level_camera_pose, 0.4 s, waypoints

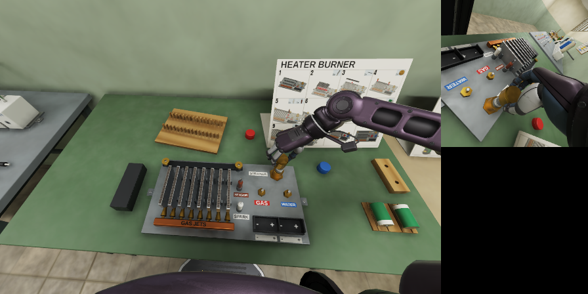R 182 431 272, 0 100 0, -99 0 -15, 35, tips 12 19 106, 21 67 106, 3 66 105, -9 34 56, -18 33 50. Base. Camera 532, 0 80 59, 100 0 0
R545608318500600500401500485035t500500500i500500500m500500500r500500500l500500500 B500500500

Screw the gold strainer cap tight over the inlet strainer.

R547611317500600500402500481020t500512497i499494500m500494498r500501500
